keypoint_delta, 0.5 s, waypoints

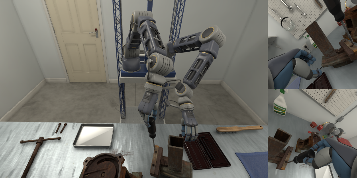R 67 404 366, 17 98 -5, -64 7 -76, 14, tips 13 21 104, 14 57 105, 5 38 53, -9 36 47. L 237 536 395, -8 90 -42, -8 42 91, 30, tips 13 -18 105, 18 -61 105, 3 -60 105, -10 -61 102. Camera 667, 0 57 82, 100 0 0

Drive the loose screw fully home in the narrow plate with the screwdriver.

R501500498477504496529496510t505534486i505466483m500500500r500500500 L500500500500498496499501505t500501500i500500501m500500500r500500500
